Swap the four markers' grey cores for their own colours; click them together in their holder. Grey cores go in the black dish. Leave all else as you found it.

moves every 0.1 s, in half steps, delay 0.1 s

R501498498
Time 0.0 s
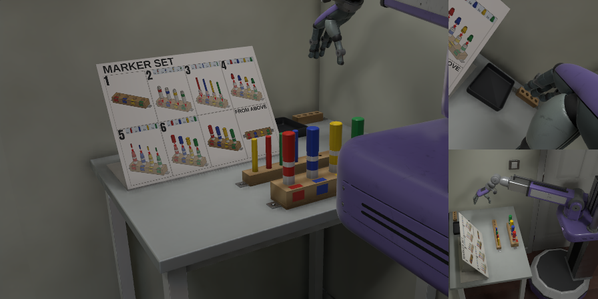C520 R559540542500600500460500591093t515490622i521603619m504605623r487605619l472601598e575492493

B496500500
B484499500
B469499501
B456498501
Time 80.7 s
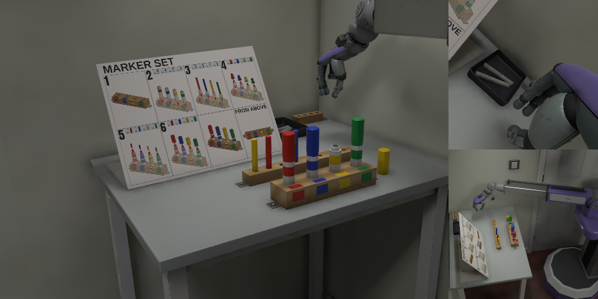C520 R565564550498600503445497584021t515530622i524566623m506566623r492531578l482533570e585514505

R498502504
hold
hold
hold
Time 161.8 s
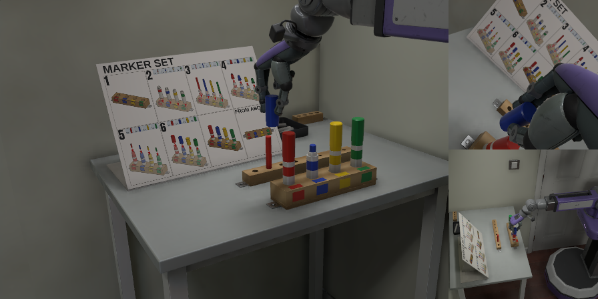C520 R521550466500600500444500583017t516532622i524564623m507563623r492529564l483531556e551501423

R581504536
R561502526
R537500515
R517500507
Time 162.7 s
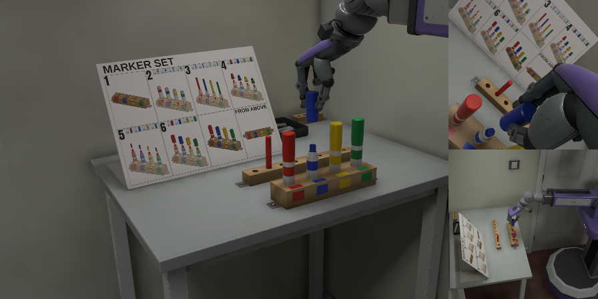C520 R539551475500600500444500583017t516532622i524564623m507563623r492529564l483531556e565502430

R504522497
R502542496
R502546496
R501540498
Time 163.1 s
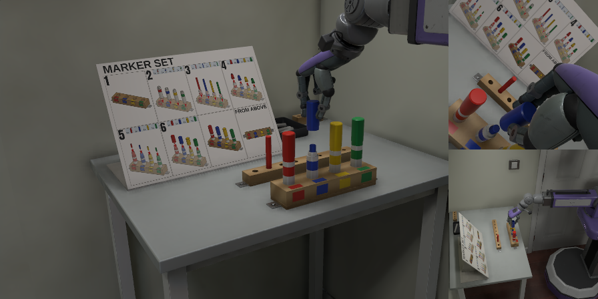C520 R539557474500600500444500583017t516532622i524564623m507563623r492529564l483531556e566505429

R501532498
R501526498
R503520499
R503516499
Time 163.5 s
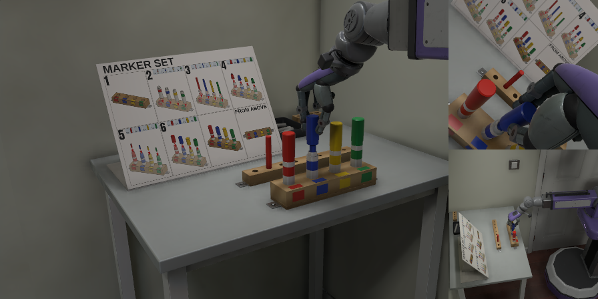C520 R539564474500600500444500583017t516532622i524564623m507563623r492529564l483531556e566511429

R503514499
R500514500
R500512500
R501510498
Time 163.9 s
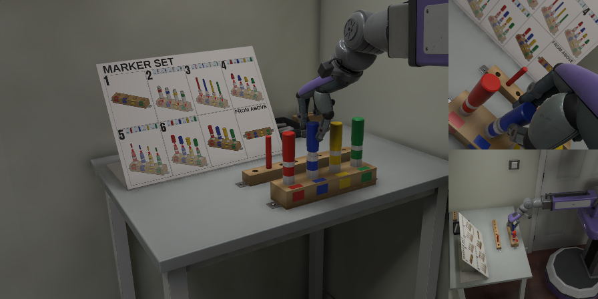C520 R539567474500600500444500583017t516532622i524564623m507563623r492529564l483531556e566514429

R503506499
hold
hold
hold
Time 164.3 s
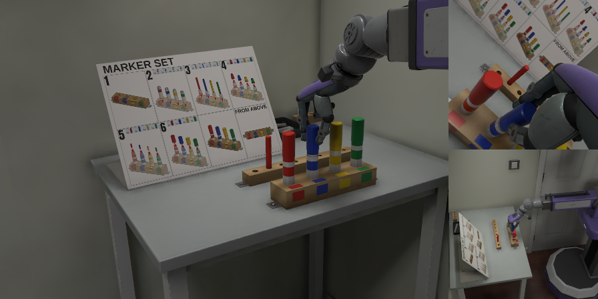C520 R539569474500600500444500583017t516532622i524564623m507563623r492529564l483531556e566516429

R501504498t503533483i497481494m499483492
R501512498t504535482i497480494m498482492
R501516498
R501518498m499481491
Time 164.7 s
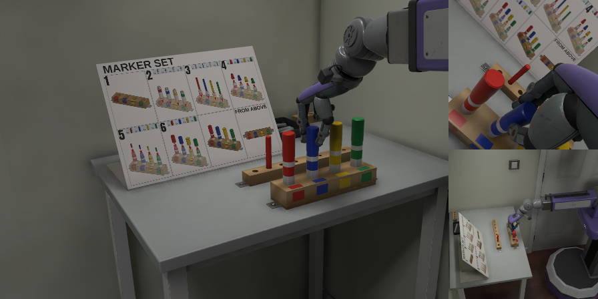C520 R539570474500600500444500583015t515532622i525563623m505563623r492529564l483531556e566516429

R502522501
R502524501
R500526500
hold
